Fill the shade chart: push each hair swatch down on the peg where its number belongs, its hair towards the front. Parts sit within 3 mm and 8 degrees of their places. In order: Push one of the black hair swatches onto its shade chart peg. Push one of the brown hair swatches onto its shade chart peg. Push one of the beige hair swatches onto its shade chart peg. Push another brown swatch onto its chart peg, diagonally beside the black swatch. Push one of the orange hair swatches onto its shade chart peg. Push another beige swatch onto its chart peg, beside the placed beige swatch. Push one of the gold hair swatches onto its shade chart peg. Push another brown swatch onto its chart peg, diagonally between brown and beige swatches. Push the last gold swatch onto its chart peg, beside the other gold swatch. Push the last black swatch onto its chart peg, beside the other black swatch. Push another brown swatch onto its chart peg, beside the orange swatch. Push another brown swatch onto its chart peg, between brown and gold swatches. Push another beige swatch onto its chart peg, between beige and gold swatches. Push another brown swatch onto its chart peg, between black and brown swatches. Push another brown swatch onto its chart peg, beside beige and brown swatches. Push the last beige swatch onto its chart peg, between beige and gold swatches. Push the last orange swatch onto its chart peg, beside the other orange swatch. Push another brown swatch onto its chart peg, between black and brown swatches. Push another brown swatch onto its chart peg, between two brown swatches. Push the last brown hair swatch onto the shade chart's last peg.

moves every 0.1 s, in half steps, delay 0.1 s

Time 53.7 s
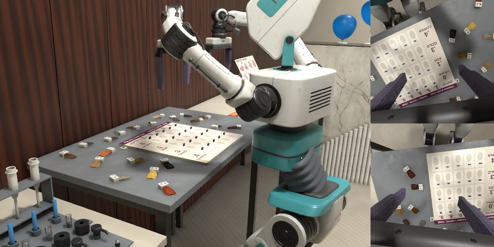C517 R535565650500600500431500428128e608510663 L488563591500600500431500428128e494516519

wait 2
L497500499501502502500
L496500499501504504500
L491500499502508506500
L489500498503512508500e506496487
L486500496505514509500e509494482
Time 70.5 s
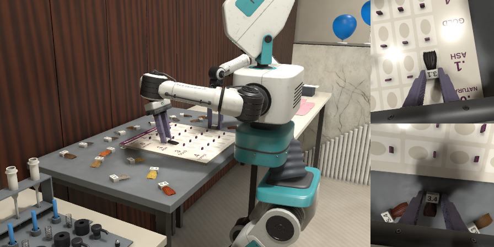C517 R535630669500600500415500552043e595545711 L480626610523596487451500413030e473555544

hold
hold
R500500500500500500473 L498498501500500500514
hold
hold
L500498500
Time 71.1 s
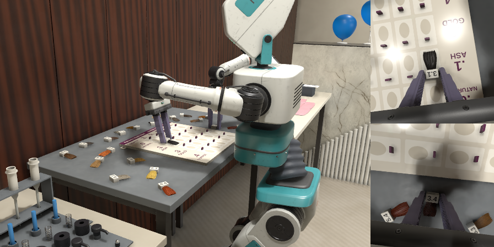C517 R535629669500600500415500552030e595545711 L480626610523596487451500413044e473555544

hold
hold
R500496500 L500496500
R500480500 L500480500
R499460498500502500500 L497466499500498500500
R497454486500508500500 L490468491500490500500
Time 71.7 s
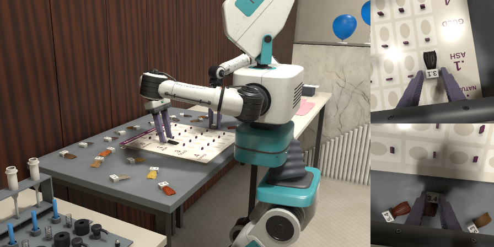C517 R535628669500600500415500552029e596545711 L480624610523597488451500413043e473554544

R493456468499518498500 L476476481501478502500
R484464438499534498500 L453480463501458504500
R477474411500548500500e422444466 L433484447501438504500e495486425
R472484391500558500500e406438450 L418490436499426504500
R471492381500566500500e397442436 L410494430499420504500
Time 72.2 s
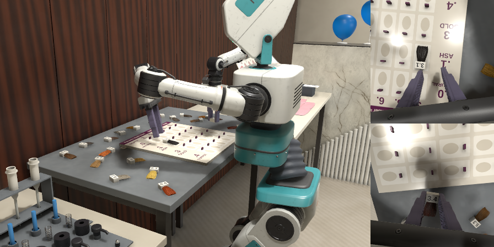C517 R532617656500600500430500572029e586535706 L470617602523597496481500402044e472550532

R472498378498568501500e399448425 L409498428499416504500
R471500376498566501500 L409500428498416505500
R470502377498566501500 L410504430496418506500
R470506379499568503500 L407506429496418506500
R470510379499568503500 L407510429496418506500
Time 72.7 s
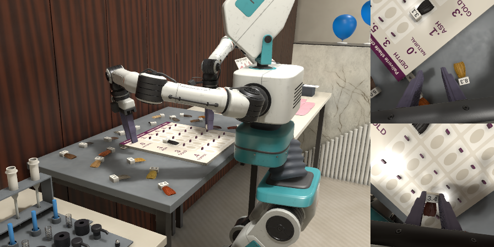C517 R525616626501600501480499598029e558521683 L447616584518598510550499414044e474550512

R471514381497566503500e444478384 L410516430496420506500
R474516397496556501500 L424520440497430503500
R478518419498544501500 L441520453496444501500
R483516446498532501500 L460518470496464501500
R491512469498520501500 L474514481497480503500e500500500
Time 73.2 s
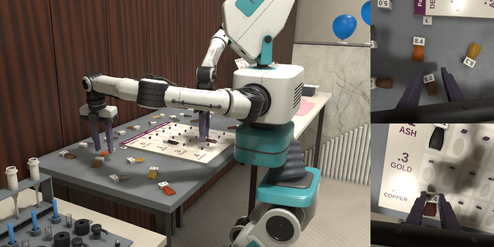C517 R518620594501600501541499591029e543517654 L423620565505599514597499474043e475552505

R495504487 L488506491499490503500e500494500
hold
R500500500
hold
R500502500 L500502500
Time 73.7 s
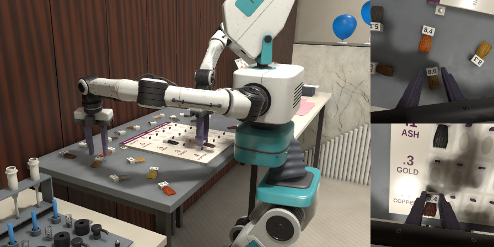C517 R517621589500600500548500587029e542517650 L419622562502599514599500484043e476552505

R502506499 L501506502
R502512499 L501514504
R503514501 L501520504
R503516501 L501522502
R500518500 L500520500
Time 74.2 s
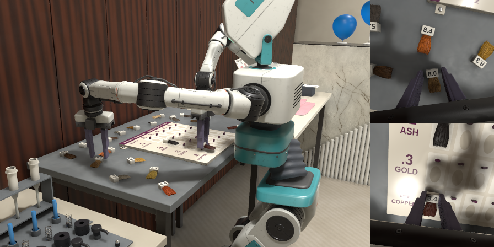C517 R517624589500600500548500588029e541518649 L419626563502599514599500484043e475553505

R500518500 L500516500
R500524500 L500512500
R501528502 L499508498
R501524502 L499506498
R501518502
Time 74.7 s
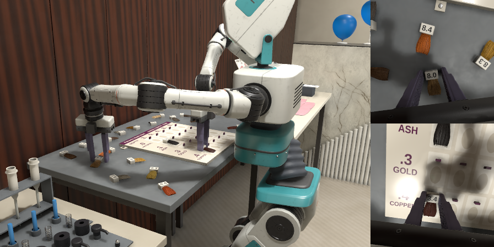C517 R517626589500600500549500587030e540519648 L420629563502599514599500484043e475554505

R501508502 L498500501
R503500501
R503498501
hold
hold
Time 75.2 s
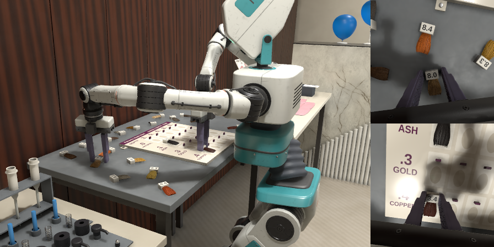C517 R517626589500600500548500587029e540519648 L419629563502599514599500484043e475555505

hold
R501498502500500500514 L500500500500500500473
hold
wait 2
R500498500
hold
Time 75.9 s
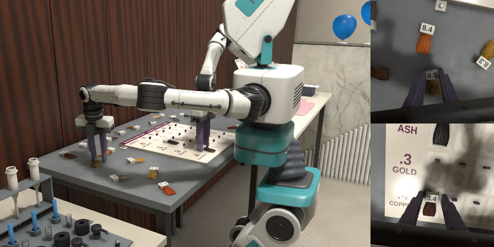C517 R517626589500600500548500587043e540518649 L419629563502599514599500484030e475555505

R500496500 L500498500
R500480500 L500480500
R499464503500498500500 L501462502
R501462515500496500500 L508454512500496500500
R501468534500494500500 L517454526500490500500
R502476565500490500500 L532462550500482500500
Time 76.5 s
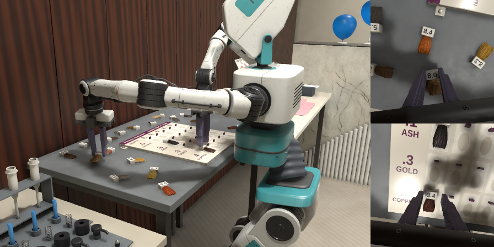C517 R517620591500600500547500588043e543516652 L420622564502599514599500485030e475552505

R503482594500484500500 L546472571499474498500
R503488611500480500500 L555484585499468498500e498474530
R503494622502478499500 L560492591500466500500
R503498624502478499500 L562496593500464500500
R504500626502478499500 L563500595500464500500
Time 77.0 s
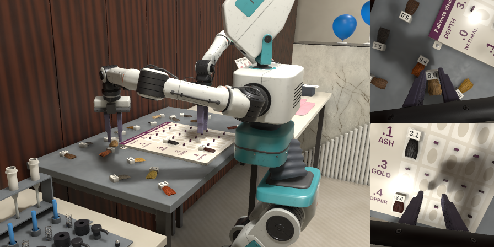C517 R518615613500600499535501594043e554517675 L431615581499599513600500507029e475545512

R504500626502478499500e570528579 L563500595502464499500
R503500624502478499500e573528570 L562500593502464499500
R503500624502478499500e572532561 L562500593502464499500
R502500626502480499500 L563500595500464500500
R502502626502480499500 L562500593500464500500e516480588
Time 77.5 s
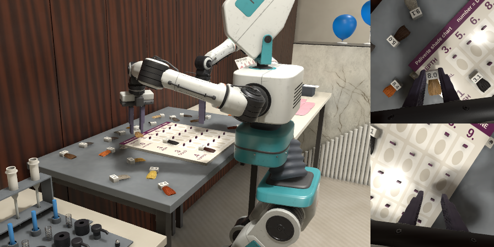C517 R519615651500600499512501599043e574526698 L450615609494599512590500543029e475541529

R503506624503478501500 L560500593502464499500e523482589
R503512624503476501500e552550535 L560502593502464499500
R501518623502478499500e542552530 L560504593500464500500
R502524608502482499500 L560510593501466502500
R502524584503486501500 L561516589503466501500
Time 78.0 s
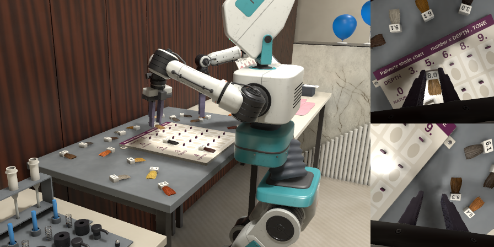C517 R520618686500600499491501600043e590539709 L467616636491599509570500571029e482537556

R500518555503490501500 L552518577503470501500
R499514532502494499500 L541520562502476499500
R497508516 L527516541502484499500
L515512524500492500500
L506506511500496500500
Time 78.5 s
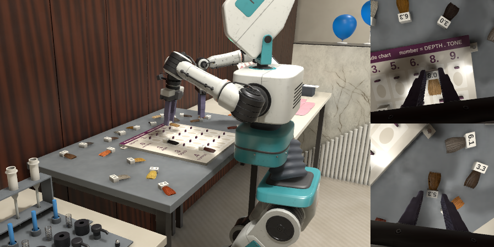C517 R520623700500600500483501599043e593544711 L480620655488599507550500587029e492542576

hold
hold
R500506500 L499504503
R500514500 L499512504
R500520500 L501516502
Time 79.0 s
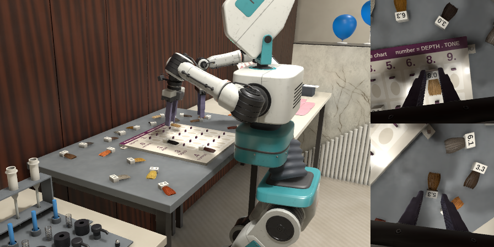C517 R520623700500600500483500599043e593544711 L481622657488599506548500588030e494543578

R500520500 L500516500501498502500
R500520500e502518506 L500518500
R500518500e502520506 L500522500
R500514500 L500528500
R498508501 L500530500
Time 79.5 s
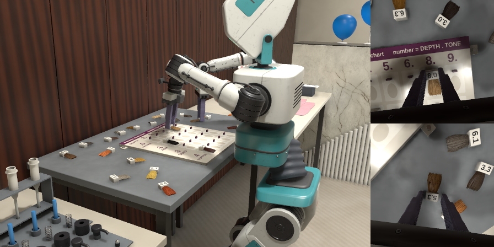C517 R520628700500600500483500599043e592547712 L481625657487599507547500588030e493544579

R498504501 L500526500499502498500
hold
L500514500
L500502500
L500498500
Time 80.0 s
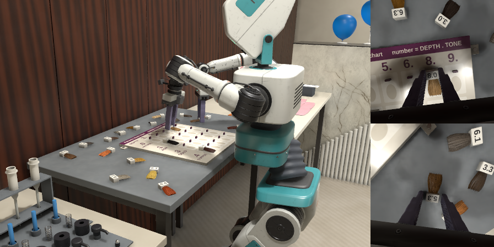C517 R520629699500600500483500599043e592548712 L481626657487599507548500588030e493545579

hold
hold
hold
R500500500500500500473 L501498502500500500514
hold
hold
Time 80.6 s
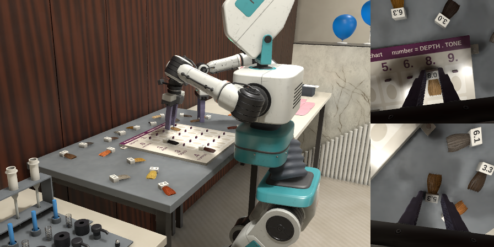C517 R520629700500600500483500599043e592548712 L481626657488599507548500588029e493545578

hold
hold
hold
R500498500 L499498498
R500480500 L499482498
R499460498501498502500 L499464498
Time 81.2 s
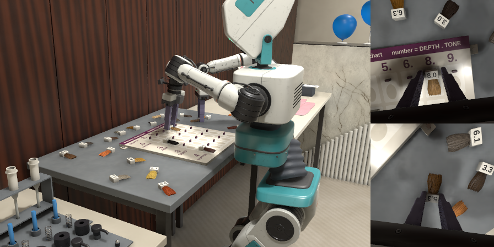C517 R520629700500600500483500599029e592548712 L481626657488599507548500588043e493545579

R500452487500490500500 L492464490500506500500
R497456473500478500500 L481474477499516498500
R490464448500458500500 L461480454497532497500
R487474426500442500500 L445484434497546497500
R483484410499430498500e459478487 L434488419497554497500
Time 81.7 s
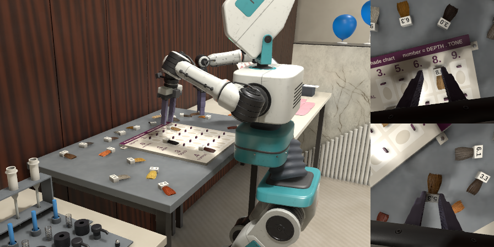C517 R519618693499600500465500594029e592544711 L476618651490599507559500581043e489541572

R483492402499422498500e450478484 L429494413497560497500
R482496400500420500500e447484482 L429498413494562496500
R485500402498420501500e444488479 L429500413494562496500
R485500402498420501500 L427500413495562498500
R484500400498420501500 L426502411494562500500
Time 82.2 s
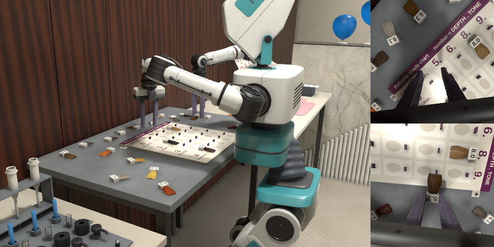C517 R514616667500600501411499546029e578539706 L457616628497600508593500536043e478542550

R482502400499422498500 L426504411494562500500
R482502400499422498500 L427506413494562500500
R482502400498420501500e431496454 L426512411494562500500
R483504402498420501500e434498451 L429518413494560502500
R483510402498420501500e432506445 L440522426494552502500
